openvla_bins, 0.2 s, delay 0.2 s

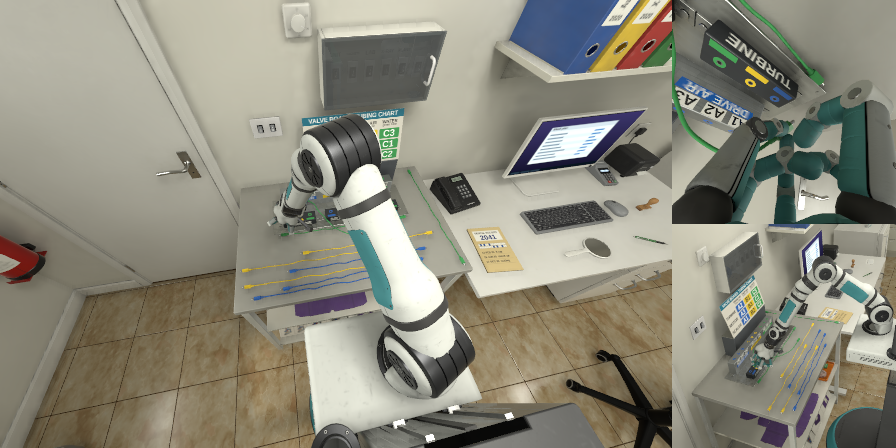R -201 -32 988, -28 13 95, -96 -11 -27, 14, tips 0 -4 145, 26 -8 108, 16 21 108, -5 13 146, 20 7 93. Base. Camera 1731, 0 -59 -81

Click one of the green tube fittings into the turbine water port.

141 122 131 148 134 109 19 128 128 128 128 128 128 128 128 128 128 128 128 128 128 128 128 128 128
